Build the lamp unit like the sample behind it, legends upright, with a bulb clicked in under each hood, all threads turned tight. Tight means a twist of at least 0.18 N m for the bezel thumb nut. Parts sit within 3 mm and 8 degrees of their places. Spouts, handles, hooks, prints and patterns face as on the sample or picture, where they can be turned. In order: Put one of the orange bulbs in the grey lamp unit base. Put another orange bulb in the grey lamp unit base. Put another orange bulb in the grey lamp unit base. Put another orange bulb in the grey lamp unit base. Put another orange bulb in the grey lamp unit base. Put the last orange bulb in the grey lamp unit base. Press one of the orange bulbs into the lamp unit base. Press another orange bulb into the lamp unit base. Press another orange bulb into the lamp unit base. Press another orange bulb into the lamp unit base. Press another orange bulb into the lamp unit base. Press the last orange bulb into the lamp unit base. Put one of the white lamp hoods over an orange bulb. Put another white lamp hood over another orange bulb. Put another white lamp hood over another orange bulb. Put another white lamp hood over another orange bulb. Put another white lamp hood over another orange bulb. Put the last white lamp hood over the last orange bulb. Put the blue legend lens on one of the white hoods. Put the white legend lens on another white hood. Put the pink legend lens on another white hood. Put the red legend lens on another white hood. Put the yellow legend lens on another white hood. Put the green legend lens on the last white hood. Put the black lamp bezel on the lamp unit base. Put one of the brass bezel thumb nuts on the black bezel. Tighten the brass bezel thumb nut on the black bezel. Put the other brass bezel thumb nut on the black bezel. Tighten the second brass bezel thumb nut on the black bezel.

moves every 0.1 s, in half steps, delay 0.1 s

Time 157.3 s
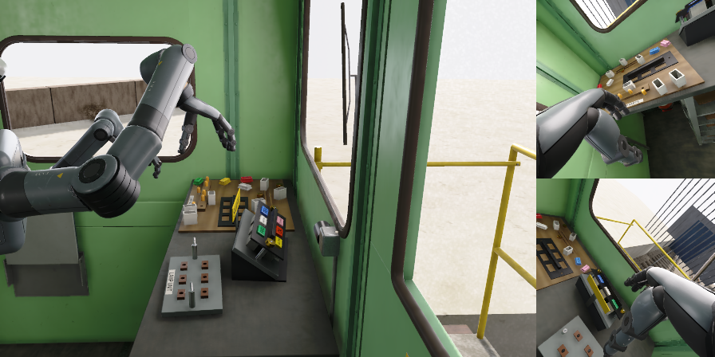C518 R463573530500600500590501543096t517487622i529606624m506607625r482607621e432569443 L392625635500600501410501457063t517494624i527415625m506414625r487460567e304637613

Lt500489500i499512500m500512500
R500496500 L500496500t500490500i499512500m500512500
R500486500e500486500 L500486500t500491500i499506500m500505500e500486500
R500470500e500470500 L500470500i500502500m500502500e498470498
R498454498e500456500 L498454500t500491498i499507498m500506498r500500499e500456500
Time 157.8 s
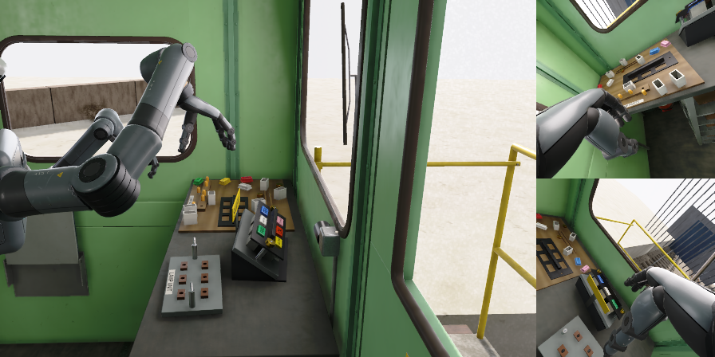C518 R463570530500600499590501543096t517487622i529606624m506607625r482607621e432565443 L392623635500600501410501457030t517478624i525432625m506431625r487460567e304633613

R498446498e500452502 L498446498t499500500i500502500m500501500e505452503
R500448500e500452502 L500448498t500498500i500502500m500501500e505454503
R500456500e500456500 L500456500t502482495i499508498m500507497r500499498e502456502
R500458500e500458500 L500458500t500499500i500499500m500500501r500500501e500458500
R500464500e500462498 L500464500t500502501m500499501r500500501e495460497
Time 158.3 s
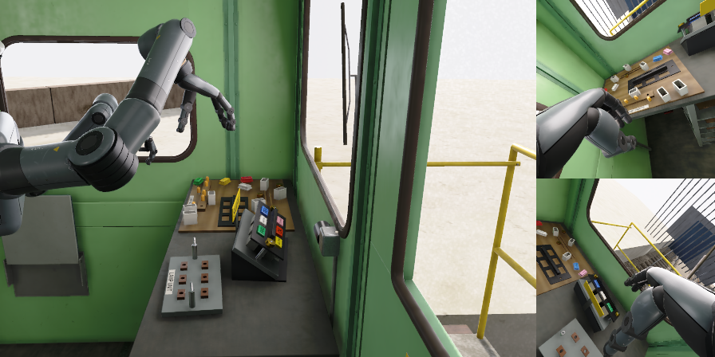C518 R463557530500600500590501543096t517487622i529606624m506607625r482607621e432553444 L392610635500600501410501457012t518466622i525439624m506437623r487460565e305621614

R500480500e499472496 L500478500e493470495
hold
R500500500
hold
hold
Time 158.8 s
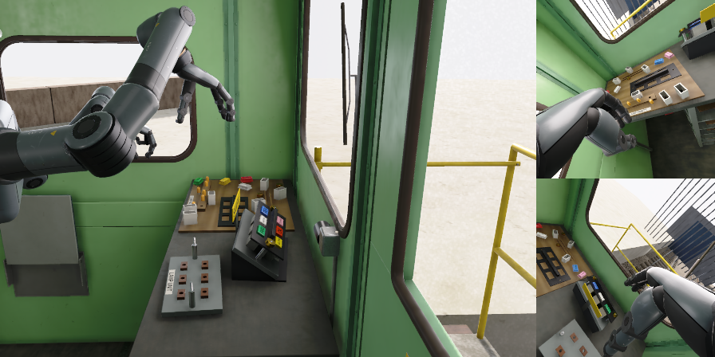C518 R463554530500600499590501543096t517487622i529606624m506607625r482607621e432550443 L392606635500600501410501457022t517473624i525434624m506434625r487460567e304618613

hold
B501500503
B503500512
B505500526
B508500540
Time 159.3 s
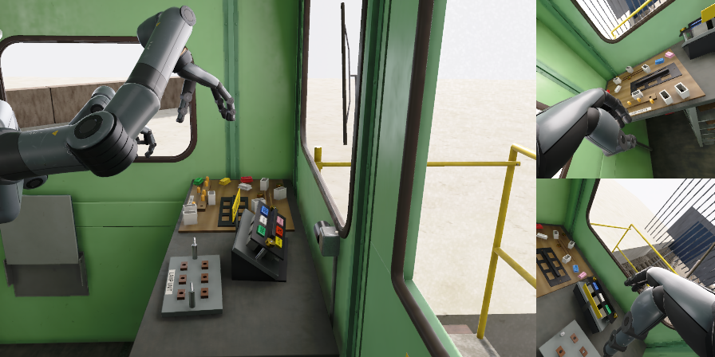C518 R463553533500600500589500545096t517487622i529606624m506607625r482607621e435550447 L390606636500600501411501455022t517473624i525434624m506434625r487460567e301617613

R499500506 L499502504 B511501552
L497502505 B513501560
R499500504 B515501567
R498500502 L498500500 B516501572
B517501577
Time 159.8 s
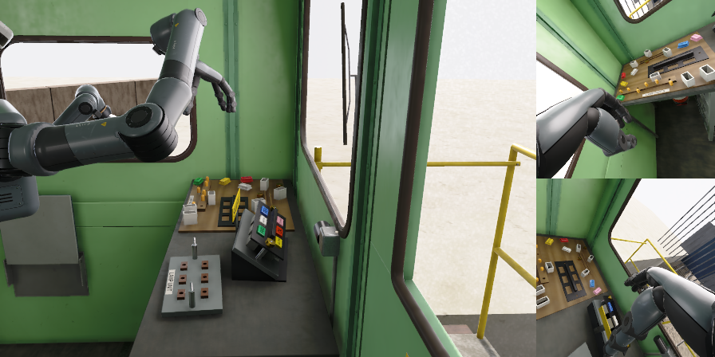C518 R460554562500600499580501560096t517487622i529606624m506607625r482607621e447549470 L370606650500600501420501440022t517473624i525434624m506434625r487460567e288618611

B517501578
B517501578
L498500500 B516501575
B515501570
B514501563
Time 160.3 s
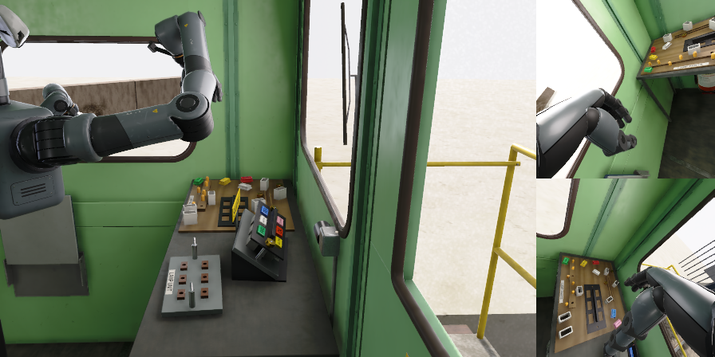C518 R444554608500600499557501582096t517487622i529606623m506607625r482607621e460549521 L331606664500600501443501418022t517473624i525434624m506434625r487460567e263618600

B512501554
B510501543
R502498498 L502498498 B507501531
R503498495 L504498497 B504501519
hold
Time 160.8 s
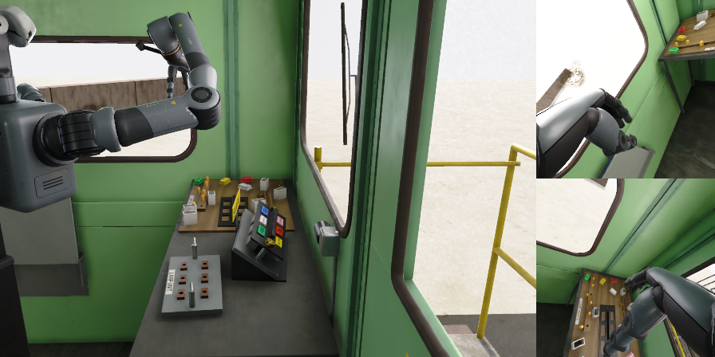C518 R430554630500600499543501590096t517487622i529606623m506607625r482607621e460549542 L309606666500600501457501410022t517473624i525434624m506434625r487460567e254618593

R503500493 L504498497 B501500496
B502500486
R502500500 B503500477
L502500502 B504500468
B506500460
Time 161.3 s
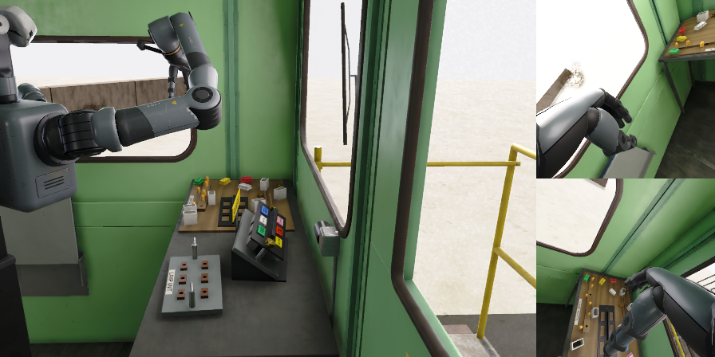C518 R434554627500600499546501589096t517487622i529606623m506607625r482607621e462549537 L315606668500600501454501411022t517473624i525434624m506434625r487460567e258618599

R504500497 L504498499 B507500452
B508500446
L502500500 B508500439
B509500434
B510500428
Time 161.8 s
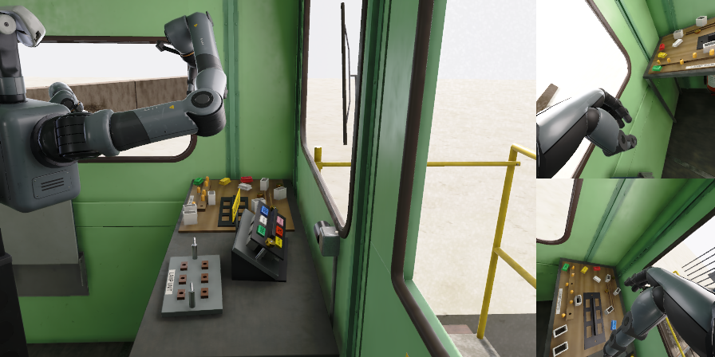C518 R455554610500600499562501578096t517487622i529606623m506607625r482607621e465550514 L346606673500600501438501422022t517473624i525434624m506434625r487460567e278617616

B511500423
R502500498 L502500500 B511499418
B512499416
L502498498 B512499414
B512499414
